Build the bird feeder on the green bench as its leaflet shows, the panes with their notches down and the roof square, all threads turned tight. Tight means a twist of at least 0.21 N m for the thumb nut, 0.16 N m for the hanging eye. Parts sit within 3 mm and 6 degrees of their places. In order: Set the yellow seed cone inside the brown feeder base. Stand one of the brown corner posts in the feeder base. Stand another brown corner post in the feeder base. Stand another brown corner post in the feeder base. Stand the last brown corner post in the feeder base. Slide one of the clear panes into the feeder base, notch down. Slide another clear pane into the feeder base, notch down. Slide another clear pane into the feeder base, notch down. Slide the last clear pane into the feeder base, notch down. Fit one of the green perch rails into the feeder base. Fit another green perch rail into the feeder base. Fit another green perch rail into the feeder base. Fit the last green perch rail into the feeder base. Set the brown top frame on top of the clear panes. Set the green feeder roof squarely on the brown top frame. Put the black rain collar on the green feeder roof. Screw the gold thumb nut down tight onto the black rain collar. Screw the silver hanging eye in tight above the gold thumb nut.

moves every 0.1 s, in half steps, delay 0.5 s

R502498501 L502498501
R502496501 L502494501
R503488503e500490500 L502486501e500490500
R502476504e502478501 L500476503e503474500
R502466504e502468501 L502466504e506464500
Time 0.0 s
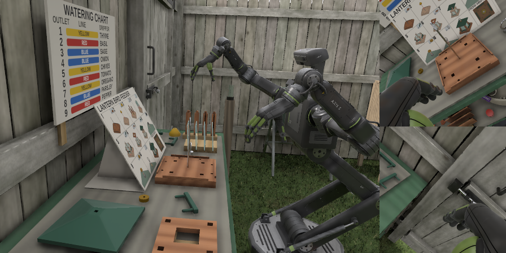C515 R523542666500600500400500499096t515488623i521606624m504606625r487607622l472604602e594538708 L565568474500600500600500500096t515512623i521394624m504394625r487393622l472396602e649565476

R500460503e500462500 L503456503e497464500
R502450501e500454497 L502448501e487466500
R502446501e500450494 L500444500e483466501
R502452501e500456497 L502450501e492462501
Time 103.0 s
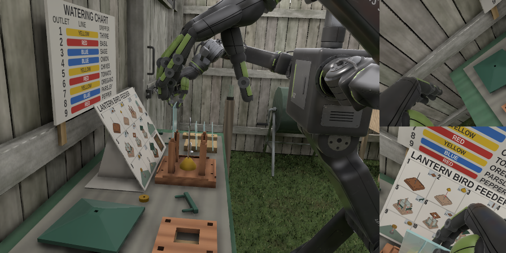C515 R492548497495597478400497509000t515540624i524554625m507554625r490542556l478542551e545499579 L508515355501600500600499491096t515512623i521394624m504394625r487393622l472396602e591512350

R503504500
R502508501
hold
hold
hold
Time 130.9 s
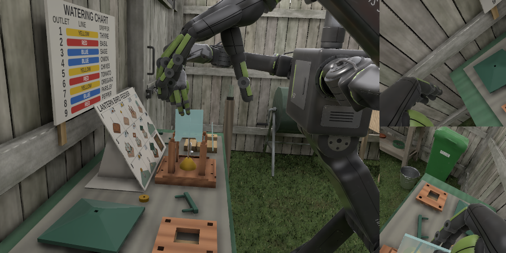C515 R501549479522597494488497401000t514539624i525551625m506553625r490543556l478542551e537507566 L508515355501600500600499491096t515512623i521394624m504394625r487393622l472396602e591512350

hold
R503498503499504502500
R503500503499508502500t504519492i496489495m500491495
R503502503500510503500
R503504503500508503500
R502510504499506502500m499492496
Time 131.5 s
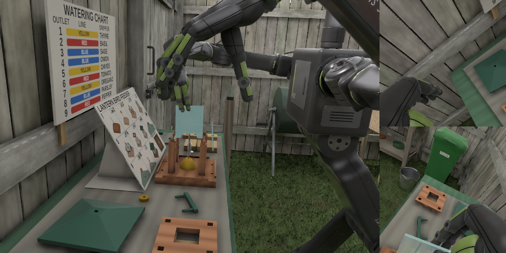C515 R501546479522597494488497401000t514539624i525551625m506553625r490543556l478542551e537505566 L508515355501600500600499491096t515512623i521394624m504394625r487393622l472396602e591512350

R502516501
R502512501500502500500
hold
hold
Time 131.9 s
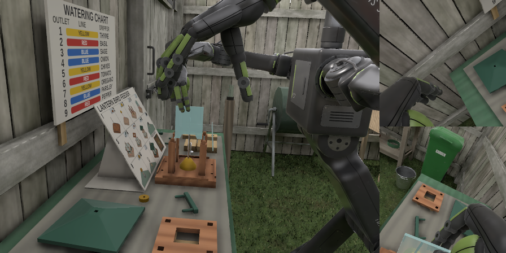C515 R501547479520598493482496402000t515539624i524551625m507553625r490543556l478542551e538505568 L508515355501600500600499491096t515512623i521394624m504394625r487393622l472396602e591512350

R503496503500498500500
R502498504500496500500
R502498504498496499500
hold
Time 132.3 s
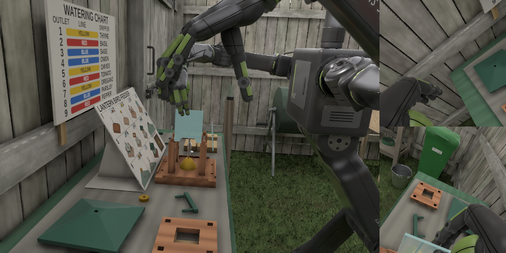C515 R500549479519598492480496402000t515539624i524551625m506553625r490543556l478542551e538506568 L508515355501600500600499491096t515512623i521394624m504394625r487393622l472396602e591512350

hold
hold
R504500501500498500500
R504504501e498498496
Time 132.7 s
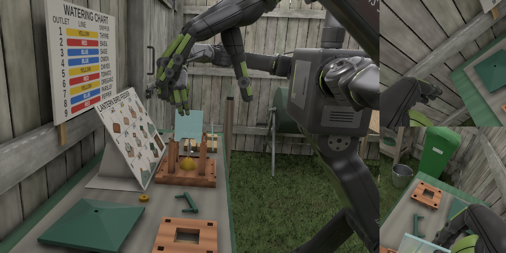C515 R500549479519598492481496402000t515539624i524551625m506553625r490543556l478542551e538507568 L508515355501600500600499491096t515512623i521394624m504394625r487393622l472396602e591512350

R503508503e498498496
hold
hold
hold
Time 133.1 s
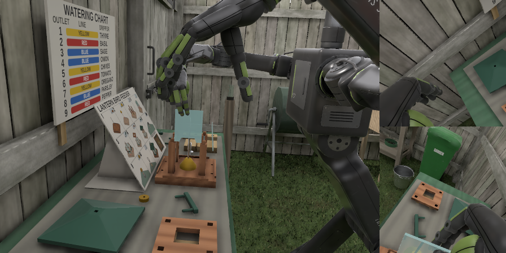C515 R500549479520598492482496402000t515539624i524551625m506553625r490543556l478542551e538507568 L508515355501600500600499491096t515512623i521394624m504394625r487393622l472396602e591512350

hold
R502522501
R502546501
R503560503
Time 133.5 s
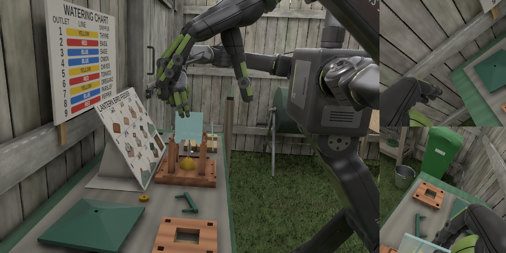C515 R500551479520598492483496402000t515539624i524551625m506553625r490543556l478542551e538507568 L508515355501600500600499491096t515512623i521394624m504394625r487393622l472396602e591512350

R503558503
R503558503e498528496
R504558501e496526492
R503552500e498526493
R502544501
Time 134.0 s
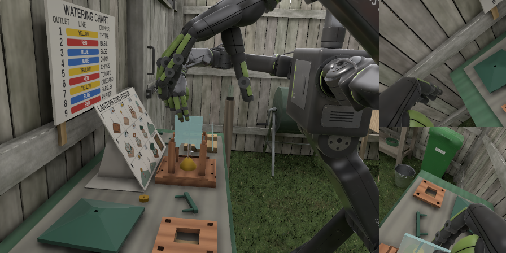C515 R500557479520598492483496402000t515539624i524551625m506553625r490543556l478542551e538512568 L508515355501600500600499491096t515512623i521394624m504394625r487393622l472396602e591512350

R502532504
R503522503t503515495i497491497m499494497
R502510501t501505499i499497499m500498499
R502502501t500499500i500501500m500501500
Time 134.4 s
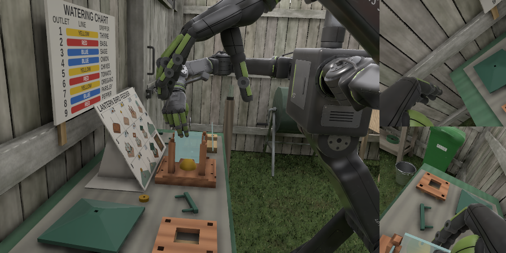C515 R501571479521598492483496401000t515539624i524551625m506553625r490543556l478542551e537518567 L508515355501600500600499491096t515512623i521394624m504394625r487393622l472396602e592511350

Rt500497500i501503500m500503500
Rt500495500i500505500m500505500
Rt500494500i501511500m500507500r500498504l501498502
Rt500497500i500507500m500504500r500499504l500499503
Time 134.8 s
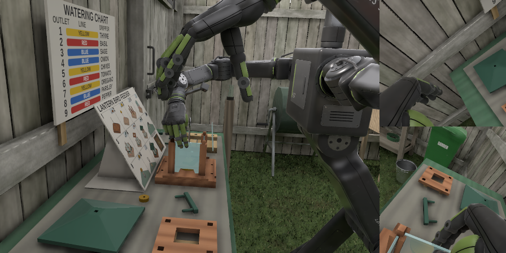C515 R501577479520598492483495402000t515539624i523552626m506553625r490543556l478542551e537521567 L508515355501600500600499491096t515512623i521394624m504394625r487393622l472396602e592512350

Ri500503500m500502500r500498507l500498506
hold
Rr499500503l500500503
Rr500500502l501500502
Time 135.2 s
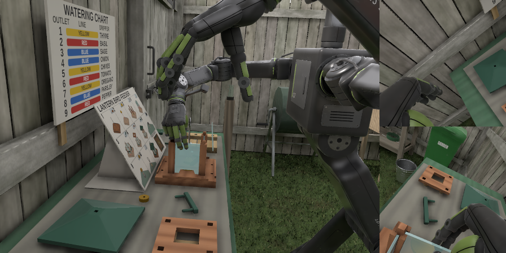C515 R501578479520598492483496402005t515535624i524555626m506556625r490543556l478542551e537521567 L508515355501600500600499491096t515512623i521394624m504394625r487393622l472396602e592512350

Rr500500502
hold
Rr500500501l500500501
hold
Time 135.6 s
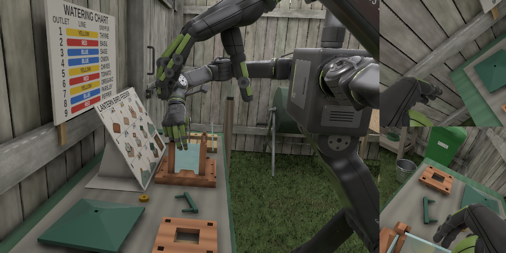C515 R501578479520598492483496402014t515532624i524561626m506561625r490541564l478539558e537521567 L508515355501600500600499491096t515512623i521394624m504394625r487393622l472396602e592512350

hold
R503470503
R502442504i500501499m500501500
R499424510500504500500e500456506
R497424519501508498500i500501500e505454512
R487454544501520498500e514470530
R475490570503530497500e524488549
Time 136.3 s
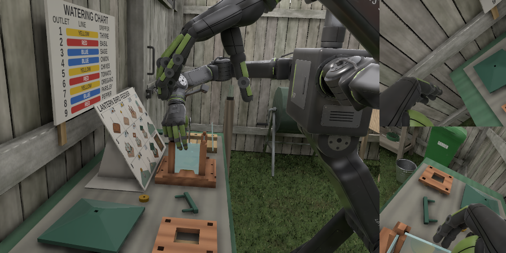C515 R501577479521598492483496402014t515532624i524561626m506561625r490541566l479539560e537521567 L508515355501600500600499491096t515512623i521394624m504394625r487393622l472396602e592512350

R472506583501536496500e527492552
R473508582501536496500
R480510580503536497500
R484510578503536497500
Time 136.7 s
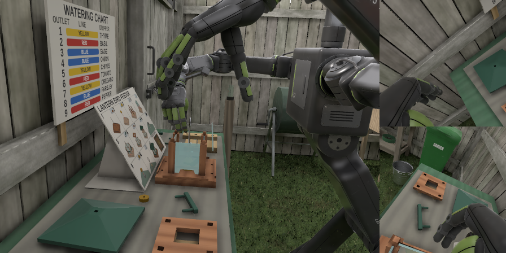C515 R499562482520598492478496402015t515532624i524562625m506562625r490541566l479539560e538513569 L508515355501600500600499491096t515512623i521394624m504394625r487393622l472396602e592511350

R493508577503536497500
R500508578501536498500e543484549
R508508577501536498500 Le494506500
R517508577503536497500
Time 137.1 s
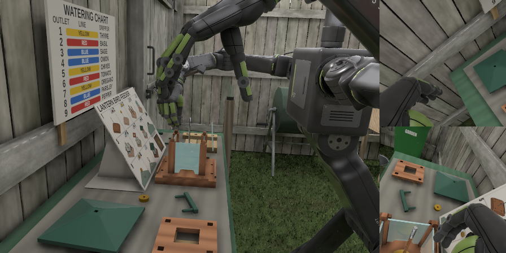C515 R493564499520597488453499412015t515532624i524562625m506562625r490541566l479539560e544511581 L508515356501600500600499491096t515512623i521394624m504394625r487393622l472396602e592511350

R525508573501536496500
R532506574500536497500
R539508575500536497500e565488544
R546508573501536496500
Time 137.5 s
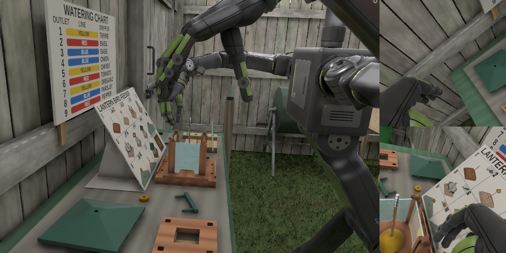C515 R492566516518597484431501428015t515532624i524562625m506562625r490541566l479539560e553509592 L508515355501600500600499491096t515512623i521394624m504394625r487393622l472396602e592511350

R556508570501536496500
R565510572500536497500
R575510573498536496500
R582510571500536494500
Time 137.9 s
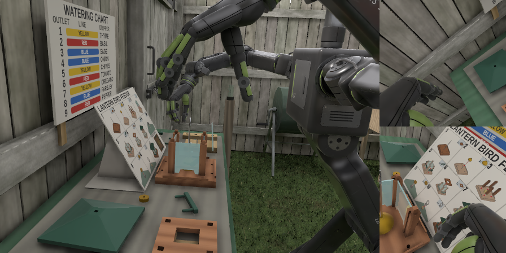C515 R497568532515597480414503450015t515532624i524562625m506562625r490541566l479539560e565507602 L508515355501600500600499491096t515512623i521394624m504394625r487393622l472396602e592512350

R583508569500536494500
R581508565498534496500
R569508555498528496500
R550506540500520497500
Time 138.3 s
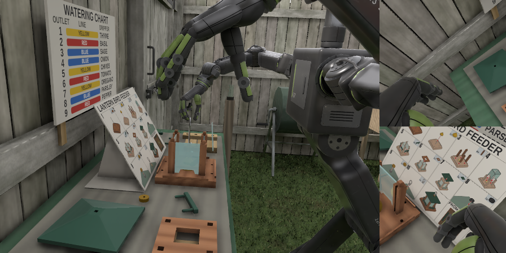C515 R512571549510596475402505479015t515532624i524562625m506562625r490541566l479539560e589509614 L508515355501600500600499491096t515512623i521394624m504394625r487393622l472396602e592512350

R526502522
R508500509501502498500
hold
hold
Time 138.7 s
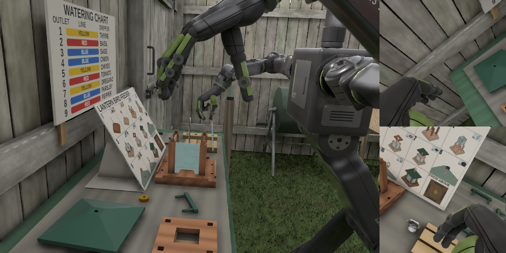C515 R528573562506596472400508504015t515532624i524562625m506562625r490541566l479539560e614516617 L508515355500600500600500491096t515512623i521394624m504394625r487393622l472396602e591512350

R500498500
hold
R500508500498500499500
R499526502498500496500
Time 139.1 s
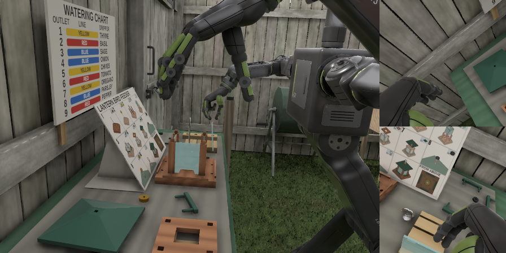C515 R531573565506596472401508508015t515532624i524562625m506562625r490541566l479539560e619518617 L508515355500600500600500491096t515512623i521394624m504394625r487393622l472396602e591512350

R497536503
R499534502
R502526501
hold
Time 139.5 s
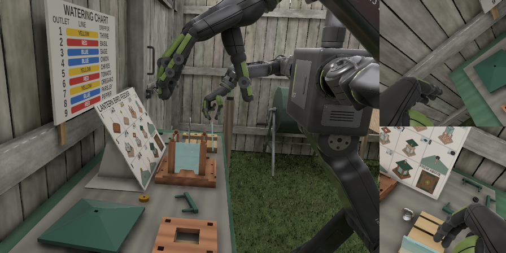C515 R531574565506596472401509508015t515532624i524562625m506562625r490541566l479539560e618517617 L508515355500600500600500491096t515512623i521394624m504394625r487393622l472396602e591512350

hold
hold
Rt500504500i500495500m500495500
hold
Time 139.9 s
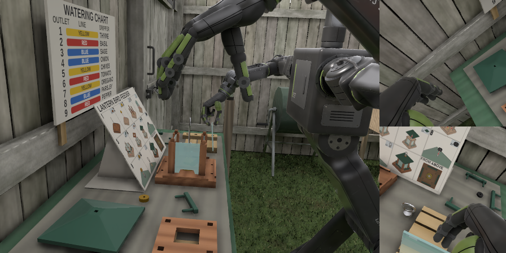C515 R531581565508595471401511508015t515532624i524562625m506562625r490541566l479539560e616517617 L508515355501600500600499491096t515512623i521394624m504394625r487393622l472396602e591512350

Rt500504500i500495500m500495500
Rt500503500i500495500m500495500
Rt500503500i500495500m500495500
Rt500503500i500494500m500495500
Ri499498499m500499499
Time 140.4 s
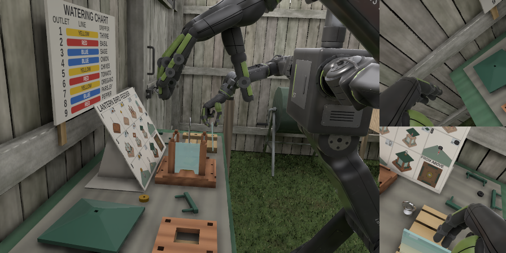C515 R531581565508595471401510508010t515534624i524559626m506559625r490541566l479539560e616517617 L508515355501600500600499491096t515512623i521394624m504394625r487393622l472396602e591512350

Rt501511496i498496497m499496497r500500498l500500498
Rt502518492i498493496m499493495r500500497l501500497
Rt503519492i498492496m499492495
Ri498491497m499491496r500500497l501501497
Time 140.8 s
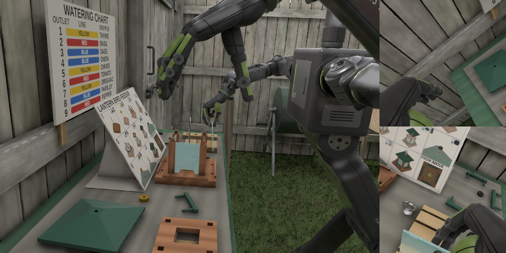C515 R531581565508595471401510508002t515537624i524554626m506554626r490541566l479539560e616517617 L508515355501600500600499491096t515512623i521394624m504394625r487393622l472396602e591512350

Rr500500497
Rr500500497l500500498
Rr500500497l500500498
hold
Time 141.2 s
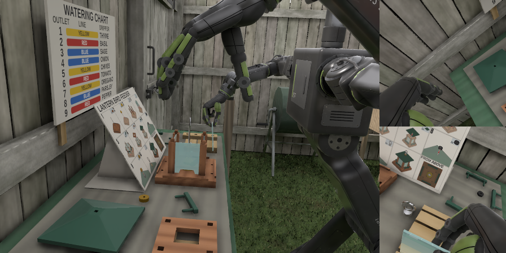C515 R531581565508595471401510508000t515539623i524553625m506553625r490541563l479539557e616517617 L508515355501600500600499491096t515512623i521394624m504394625r487393622l472396602e591512350

Rr500501497l500501498
hold
hold
Rt502518493r499501499l500501499
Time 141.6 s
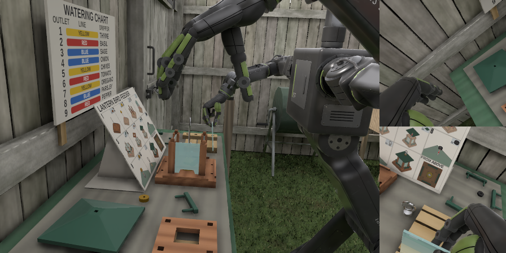C515 R531581565508595471401510508000t515539623i524553625m505553625r490541560l479540555e616517617 L508515355501600500600499491096t515512623i521394624m504394625r487393622l472396602e591512350

hold
R500500500
hold
hold
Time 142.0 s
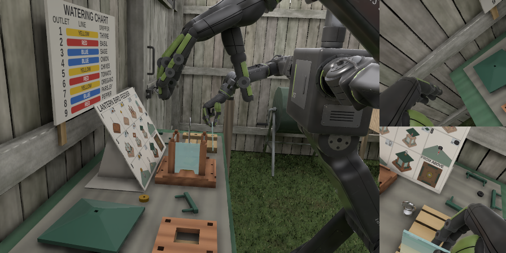C515 R531581565508595471401510508000t514539624i524552625m505553625r490542557l478541552e616517617 L508515355501600500600499491096t515512623i521394624m504394625r487393622l472396602e591512350

hold
R500476500
R502448501
R502422501500498500500
R502404501500494500500
R500394500500490500500
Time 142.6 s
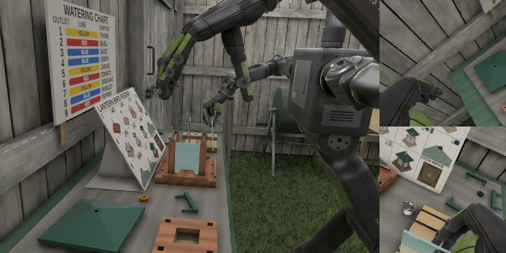C515 R531581565508595471401510508000t514539624i524552625m505553625r490542556l478542551e616517617 L508515355501600500600499491096t515512623i521394624m504394625r487393622l472396602e591512350

R498392499500488500500
R490394487499480502500
R485406472497470500500
R479430459497466500500i497491496r500501499
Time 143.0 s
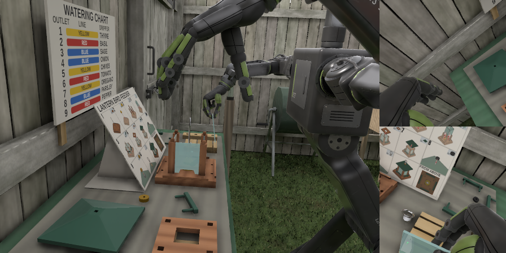C515 R531569565508595471401510507000t514539624i524552625m505553625r490542556l478542551e618517617 L508515355501600500600499491096t515512623i521394624m504394625r487393622l472396602e591512350

R475456453499462502500e443460494
R473476448497462503500
R473484448497462503500
R474494447499462502500
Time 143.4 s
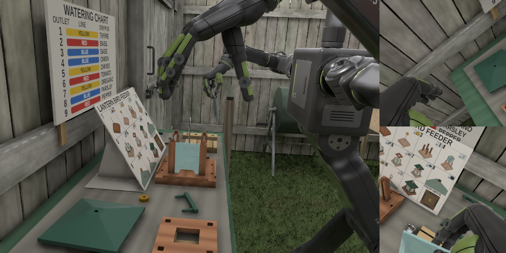C515 R530546563511595472401509495000t514539624i524552625m505553625r490542556l478542551e615515617 L508515355500600500600500491096t515512623i521394624m504394625r487393622l472396602e591512350

R474498444497462503500
R474500444497462503500
R475498445497462503500
R475498445497462503500
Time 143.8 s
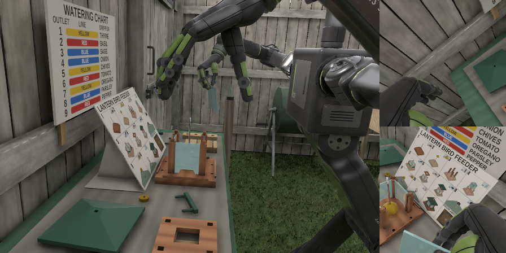C515 R524538553517595475406508467000t514539623i523553625m505553625r490543556l478542551e602507616 L508515355501600500600499491096t515512623i521394624m504394625r487393622l472396602e591512350

R475498445497464503500
R475498445497464503500
R475498445497462503500e429492457
R475498445497462503500e432494453
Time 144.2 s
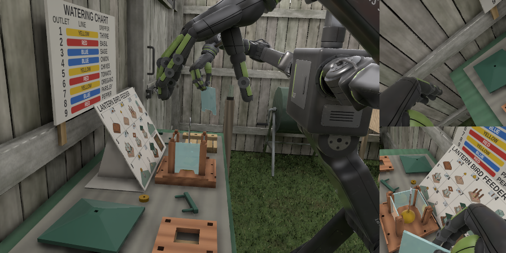C515 R518537539523595480422506438000t514539623i523553625m505553625r490543556l478542551e584500611 L508515355501600500600499491096t515512623i521394624m504394625r487393622l472396602e591512350

R475498445497462503500t501517493e431498448
R475500445499462502500e434500442
R477504447499462502500
R477508447497462503500
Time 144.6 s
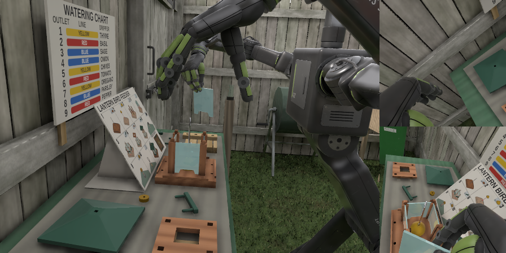C515 R512537527527595486443504418000t514539623i523553625m505553625r490543556l478542551e569498603 L508515355501600500600499491096t515512623i521394624m504394625r487393622l472396602e592512350

R479516451497464503500
R484528463499472502500
R489536475499480502500
R496524489499488502500
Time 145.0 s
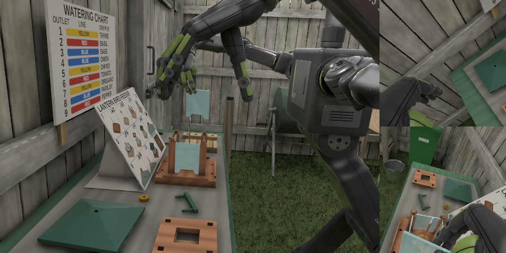C515 R506538515529596493469503405000t514539623i523552625m505553625r490543556l478542551e554498590 L508516355501600500600499491096t515512623i521394624m504394625r487393622l472396602e591513350

hold
hold
hold
hold
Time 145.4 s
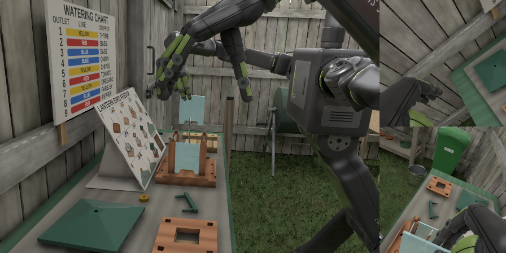C515 R501543506529596498491501400000t514539623i523552625m505553625r490543556l478542551e544503579 L508515355501600500600499491096t515512623i521394624m504394625r487393622l472396602e591512350

hold
R503500503496502499500
R503504505493504499500
R505506507490504499500e505508512
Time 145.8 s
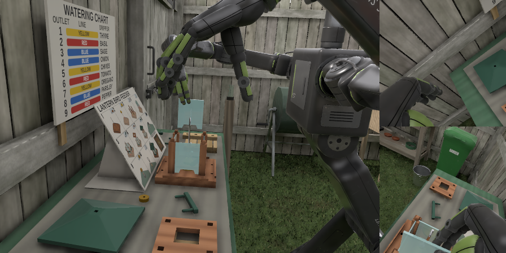C515 R501545505528596499493501400000t514539623i523552625m505553625r490543556l478542551e544504579 L508515355501600500600499491096t515512623i521394624m504394625r487393622l472396602e591512350

R506506505490502499500
R505512504
R504518501497502500500
R503512500
R502502501500500500500
